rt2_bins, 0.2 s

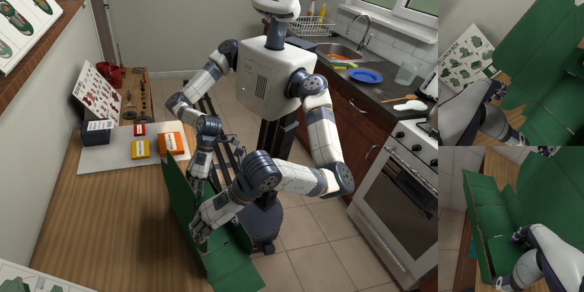R 498 139 945, -5 -4 -100, 84 54 -6, 75, tips 19 3 125, 21 91 125, 5 95 125, -13 91 122, -28 93 108. L 620 353 1059, -8 4 -100, -89 44 9, 91, tips 15 6 125, 22 -100 125, 4 -100 125, -12 -101 122, -28 -99 105. Base. Camera 886 635 1654, -52 -57 -64, -77 64 5

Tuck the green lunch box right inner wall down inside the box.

0 131 125 126 132 121 153 58 128 128 128 128 128 128 128 128 128 128 128 128 128 128 128 128 128 128 128 128 128 14 128 128 128 127 128 128 128 128 128 128 128 128 128 128 128 128 128 128
